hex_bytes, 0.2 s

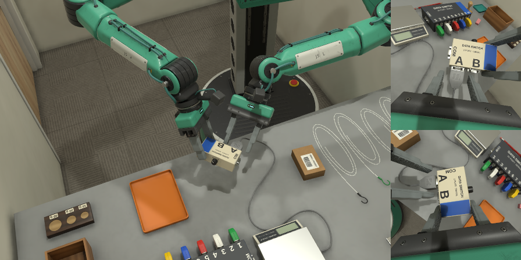R -37 873 654, 26 89 -38, -34 -28 -90, 60. L 47 894 677, -39 68 -63, -90 -12 42, 52. Camera 1002, -6 77 63, 100 7 0

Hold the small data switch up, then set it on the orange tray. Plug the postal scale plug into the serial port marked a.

8008008008008008008B5800800800800800800877
